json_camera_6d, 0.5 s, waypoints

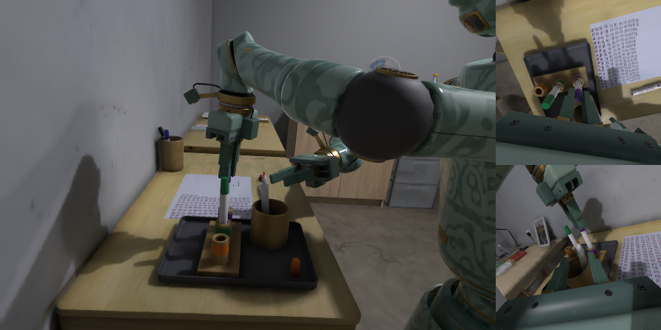R 73 31 659, -82 27 -51, -55 -8 83, 36. L -40 12 600, -14 93 35, 43 -26 86, 14. Base. Camera 358, 6 -95 -32
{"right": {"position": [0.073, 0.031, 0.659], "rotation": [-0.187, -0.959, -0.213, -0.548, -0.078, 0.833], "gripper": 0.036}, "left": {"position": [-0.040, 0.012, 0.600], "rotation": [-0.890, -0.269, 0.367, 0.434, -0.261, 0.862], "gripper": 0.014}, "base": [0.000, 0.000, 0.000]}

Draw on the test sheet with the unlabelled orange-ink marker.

{"right": {"position": [0.073, 0.031, 0.659], "rotation": [-0.187, -0.959, -0.213, -0.550, -0.077, 0.831], "gripper": 0.036}, "left": {"position": [-0.040, 0.012, 0.600], "rotation": [-0.891, -0.269, 0.367, 0.434, -0.262, 0.862], "gripper": 0.028}, "base": [0.000, 0.000, 0.000]}
